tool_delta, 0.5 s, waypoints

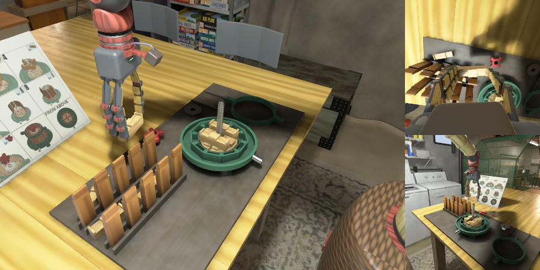R -160 395 546, 0 100 0, 32 0 95, 80. Camera 558, 1 63 78, 100 -2 0

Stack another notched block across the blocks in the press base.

R384593475501499520490
